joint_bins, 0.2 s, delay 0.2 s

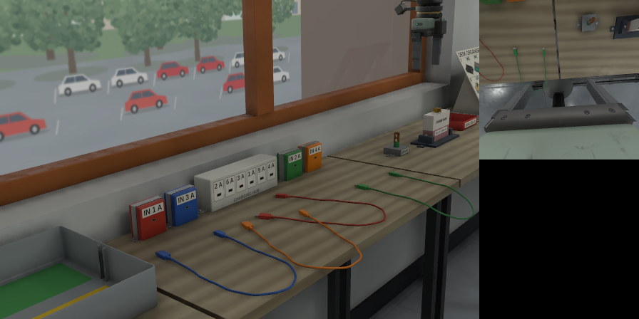R joints -14 7 -23 107 3 67 -11, 462 -58 1065, 0 0 -100, 0 -100 0, 110. Torso joints 473. Base. Camera -221 1471 1255, 65 -71 -27, -75 -66 -4

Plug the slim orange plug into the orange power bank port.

128 128 128 128 128 128 127 255 128 129 167 128
